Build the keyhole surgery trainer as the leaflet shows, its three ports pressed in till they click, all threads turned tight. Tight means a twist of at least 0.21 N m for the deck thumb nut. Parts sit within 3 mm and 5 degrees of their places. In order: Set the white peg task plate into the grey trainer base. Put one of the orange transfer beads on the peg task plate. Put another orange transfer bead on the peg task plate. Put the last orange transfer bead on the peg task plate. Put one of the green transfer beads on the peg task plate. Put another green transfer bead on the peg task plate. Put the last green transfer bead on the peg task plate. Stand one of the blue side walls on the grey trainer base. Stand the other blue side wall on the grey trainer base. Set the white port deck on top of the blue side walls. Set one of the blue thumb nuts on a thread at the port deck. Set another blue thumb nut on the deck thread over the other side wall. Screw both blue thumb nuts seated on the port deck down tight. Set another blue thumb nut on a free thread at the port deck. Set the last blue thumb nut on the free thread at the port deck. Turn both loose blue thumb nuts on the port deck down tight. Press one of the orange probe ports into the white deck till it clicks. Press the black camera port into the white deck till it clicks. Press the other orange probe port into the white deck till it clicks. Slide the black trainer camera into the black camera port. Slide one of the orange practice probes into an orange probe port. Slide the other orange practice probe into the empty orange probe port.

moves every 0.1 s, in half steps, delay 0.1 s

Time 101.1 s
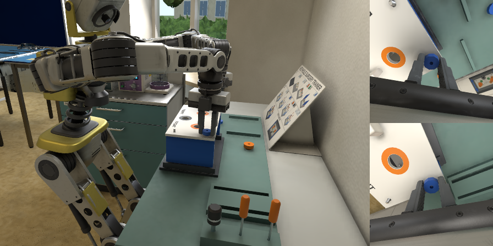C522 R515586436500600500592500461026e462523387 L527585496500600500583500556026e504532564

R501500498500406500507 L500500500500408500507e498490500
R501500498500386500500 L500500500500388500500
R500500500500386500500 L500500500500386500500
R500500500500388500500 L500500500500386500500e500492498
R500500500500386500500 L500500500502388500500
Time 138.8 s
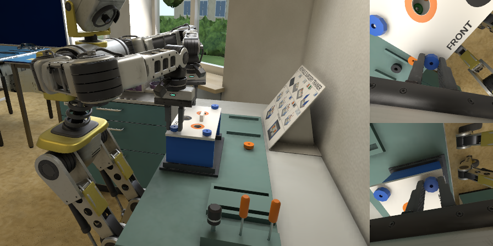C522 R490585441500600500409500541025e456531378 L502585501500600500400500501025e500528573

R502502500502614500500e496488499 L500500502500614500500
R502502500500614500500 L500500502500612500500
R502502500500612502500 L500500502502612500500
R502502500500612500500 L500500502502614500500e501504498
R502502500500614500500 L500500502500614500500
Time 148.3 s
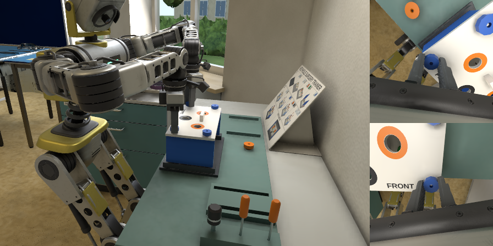C522 R490585441500600500499500400025e456535377 L502585501500600500539500408025e499522572

R502500500500614500500e498488499 L500500500500614500500
R502500500500614500500 L498500500500614500500
R500500500500614500500 L498500500500612500500e502510500
R500500500500614500500 L499500502500612502500
R502500500500614500500 L500500502500614502500
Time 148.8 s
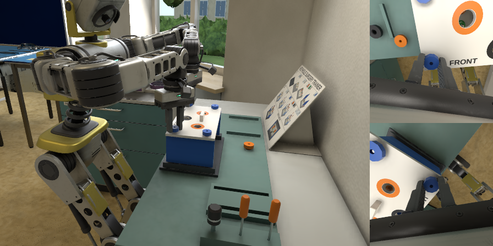C522 R490586441500600500413500451025e456533378 L502585501500600500441500420025e499525573

R502500500500612500500e498488499 L500500502500614500500e501508498
R502500500502612500500 L500500502500612500500
R500500500502614500500 L500500502500612500500
R500500500500614500500 L500500502500614500500e501510498
R500500500500614500500 L500500502500614500500
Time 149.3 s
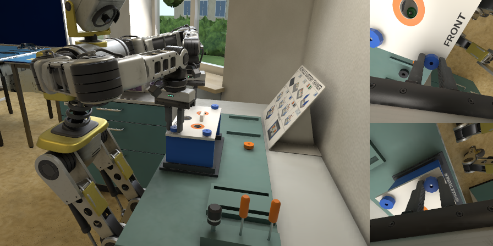C522 R490586441500600500420500559025e456531378 L502585501500600500402500522025e500529573

R500500500500614500500e498488500 L500500502500614500500
R500500500500614500500 L500500502500612500500
R500500500500612500500 L500500502500612500500e500504500
R500500500500612500500 L500500502500614500500
R500500500500614500500e499486502 L500500502500614500500
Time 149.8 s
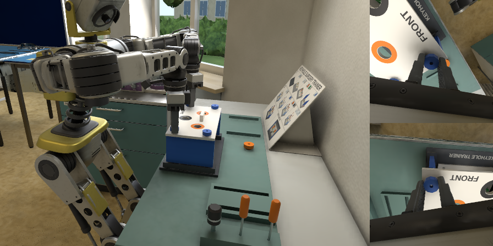C522 R490586441500600500501500600025e455529378 L502585501500600500460500592025e500531573

R500500500500614500500 L500500502500612500500
R500500500500614500500 L500500500500612500500
R500500500502614500500 L500500500500614500500e501504496
R500500500502612500500 L500500500500614500500
R500500500500612500500e499484504 L500500500500614500500
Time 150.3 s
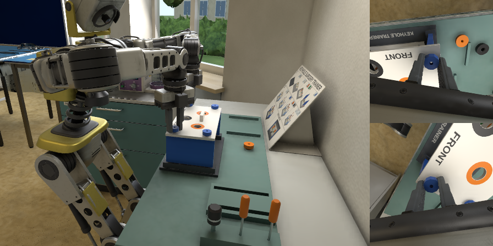C522 R490586441500600500587500549025e455526378 L502585501500600500560500580025e500533573

R500500500502606500500 L500500500500606500500
R500500500502568500500 L500500500500566500500
L500500500500524500500
R500500500500504500500
hold
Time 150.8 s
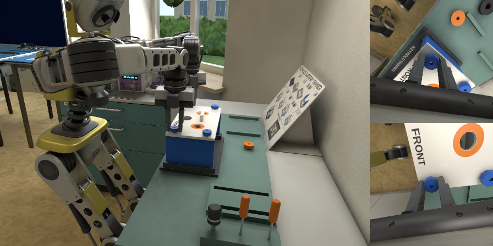C522 R490586441500600500599500490025e455523379 L502586501500600500595500531025e501535573

hold
R500500500500454500510 L500500500500454500510
R500500500500406500508 L500500500500408500508e498486500
R502500500500388500500 L500500500500388500500
R502500500500388500500 L500500500500386500500
R500500500500386500500e499508496 L500500500500386500500
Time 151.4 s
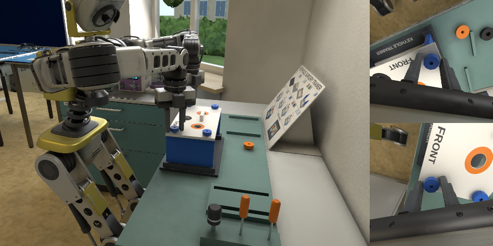C522 R490586441500600500590500543033e455525378 L502585501500600500565500576033e500533573

R500500500500386498500 L500500500500388500500
R500500500500386498500 L500500500500388500500e498488500
R500500500500388500500 L500500500500386500500
R500500500500388500500 L500500500500386500500
R500500500500386500500 L500500500500388500500
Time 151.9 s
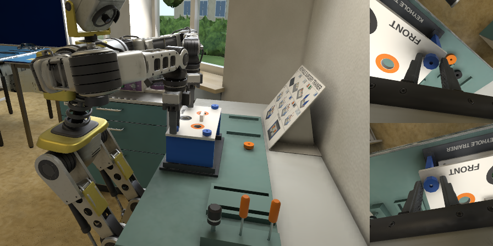C522 R490586441500600500498500600033e455529378 L502586501500600500457500590033e500531573

R500500500500386500500e500504500 L500500500500388500500e498486499
R500500500500388500500 L500500500500386500500
R500500500500388500500 L500498500500386500500
R500500500500386500500 L500500500500386500500
R500500500500386500500 L500500500500388500500e498486499
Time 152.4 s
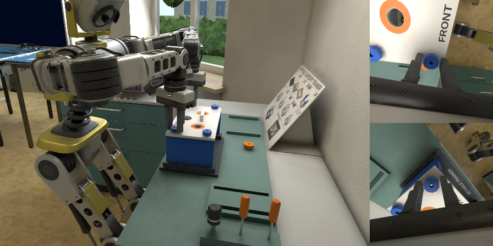C522 R490586441500600500418500557033e456531378 L502585501500600500402500519033e500529573

R500500500500388500500 L500500500500388500500
R500498500500388500500e500502498 L500498500500386500500
R500500500500386500500 L500500500500386500500
R500500500500386498500 L500500500500388500500
R500500500500388500500 L500500500500388500500e498488499
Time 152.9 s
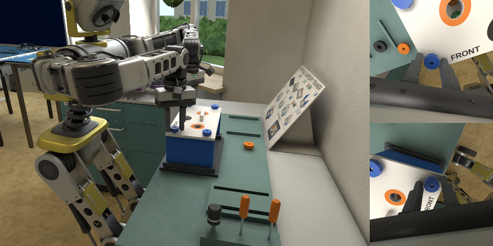C522 R490586441500600500415500448033e456533377 L502585501500600500443500418033e499526573

R500500500500388500500 L500500500500386500500
R500500500500386500500 L500500500500386500500
R500500500500386500500e500502500 L500500500500388500500e497486497
R500500500500402500483 L500498500500402500483
R500500500500480500500 L500498500500480500500
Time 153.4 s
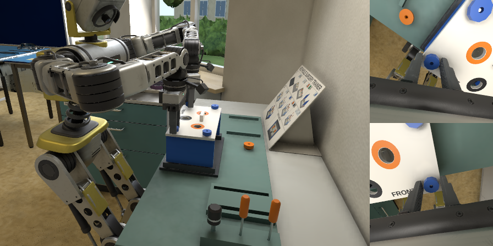C522 R490585441500600500501500400033e456535377 L502585501500600501541501409033e498522572

R500500500500564500500 L500500500500564500500
R500500500500606500500 L500500500500606500500e501508506
R500500500500612500500 L500502500500612500500
R500500500500612500500e498488500 L500502500500614500500
R500500500500614500500 L498502500498614500500
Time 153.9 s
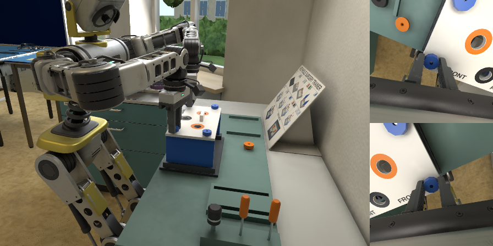C522 R490586441500600500449500414026e456534377 L502585501500600501489501401026e499524572

R500500500500614500500 L498502500500614500500e501508504
R500500500500614500500 L499502502500614502500
R500500500500614500500 L500502502500612502500
R500500502500612500500 L500502502500612502500
R500500502500612500500e498488500 L500502502500614502500e502508501
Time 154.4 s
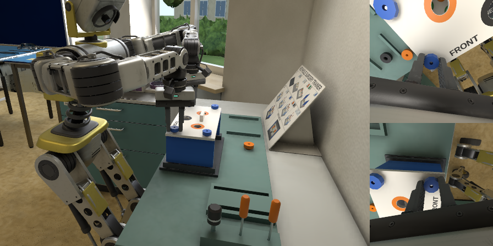C522 R490586441500600500400500501026e456532377 L502585501501600500408501460026e500527573

R500500500502614500500 L500502502500614502500
R502500500502614500500 L500502502500612502500
R502500500500614502500 L500502502500612502500e501508498
R502500500500614502500e499486502 L500502502502614500500
R502500500500614500500 L500502502502614500500
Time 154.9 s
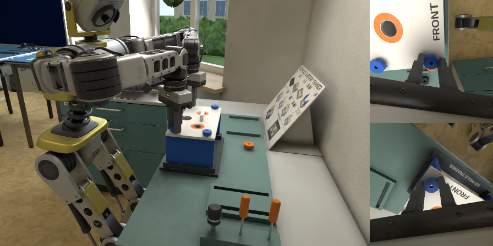C522 R490586441500600500451500587026e455530378 L502585501500600500420500559026e500530573

R502500500500612500500 L500502502502614501500
R502500500502612500500 L500502502502612501500e502506500
R502500500502614500500 L500502502500612500500
R502500500500614500500 L500502502502614500500
R502500500500614500500e496484499 L500502502502614500500
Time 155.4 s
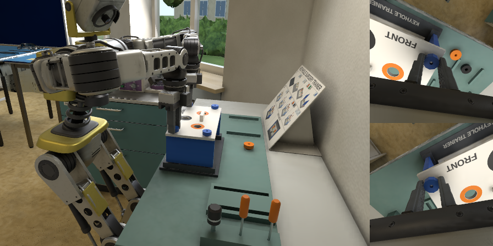C522 R490586441500600500559500580026e455527378 L502585501500600499522501598026e500533573

R502500500502614500500 L500502500502614500500
R502500500500614500500 L500502500502614500500e502504500
R501500498500606500500 L500502500502606500500
R501500498502566500500 L500502500502566500500
R501500498500524500500 L500502500502524500500
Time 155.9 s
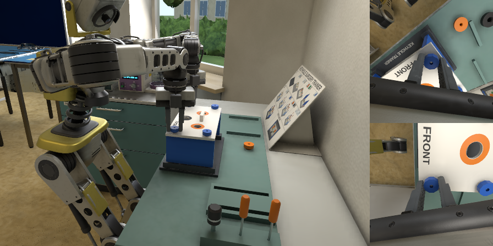C522 R490586441500600500600500495026e455524379 L502585501500600500593500536026e501534573

hold
hold
R501500498500454498510 L500502500500454500510
R501500498500408498507 L500502500502406500507e500488498
R500500498500386500500 L500502500502386500500
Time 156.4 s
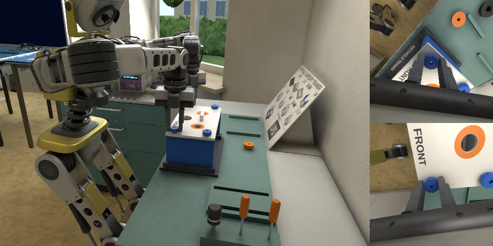C522 R490586441500600500599500512036e455525378 L502586501499600500586501551036e501534573

R500500500500386500500e502508500 L501500498500386498500
R500500500500386498500 L500500500500388498500
R500500500500386498500 L500498500500388500500
R500500500500388500500 L500500500500386500500e498488500
R500500500500388500500 L502500500500386500500
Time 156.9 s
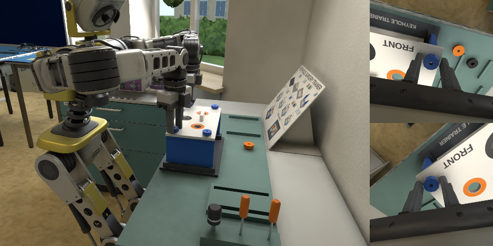C522 R490586441500600500539500592033e455528378 L502586501500600500498500600033e500532573

R500500500500386500500e502508500 L500500500500388500500
R500500500500386500500 L500500500500388500500
R500500500500386498500 L500500500500386500500
R500500500500402498483 L500500500500402500483e498490500
R500500500500472500500 L500500500500478500500
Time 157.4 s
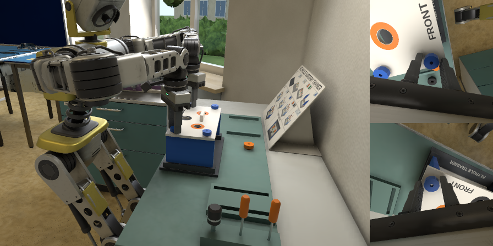C522 R490586441500600500440500580033e455531377 L502586501500600500413500549033e500529573

R500500500500548500500e501490504 L500500500500560500500
R500500500500586500500 L500500500500600502500
R500500500500594500500 L500500500500610500500
R502500500500594500500 L500500500500610500500e500506502
R502500500500594500500 L498500500500610500500
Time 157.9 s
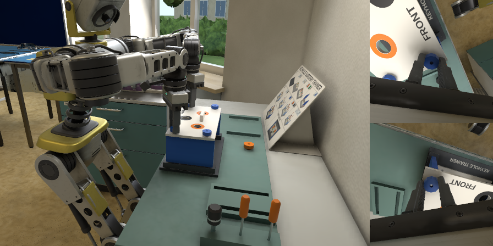C522 R490586441500600500477500597025e455529378 L502586501500600500449500586025e500531573

R502500500500594500500e498488500 L498500500500610500500
R500500500500594500500 L498500500500602502500
R500500500500594500500 L498500500500564500500
R500500500500588500500 L499500502500524500500
R500500500500558500500
